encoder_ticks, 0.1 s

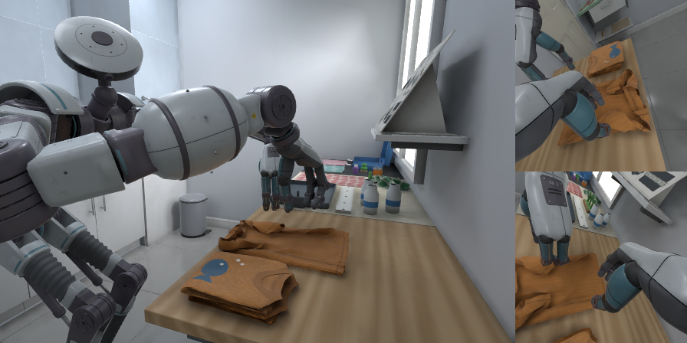R joints 111 52 -63 98 83 -69 0, 815 -203 153, 0 0 -100, 72 69 0, 48, tips 21 24 153, 30 92 155, 6 92 154. L joints 128 32 -90 100 98 -60 -12, 721 -52 108, -2 10 -99, -21 97 10, 46, tips 21 -25 153, 30 -91 154, 5 -92 154. Torso joints 286. Base. Camera 816 -887 358, -15 97 -19, 99 15 1
3311,2634,1331,3166,2995,1260,2046,48,21,24,153,30,92,155,6,92,154,3499,2415,1025,3184,3162,1364,1910,46,21,-25,153,30,-91,154,5,-92,154,286,0,0,2048

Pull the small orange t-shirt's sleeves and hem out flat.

3308,2573,1324,3110,2978,1273,2020,48,21,24,153,30,92,155,6,92,154,3487,2396,1034,3144,3192,1340,1822,46,21,-25,153,30,-91,154,5,-92,154,286,0,0,2048
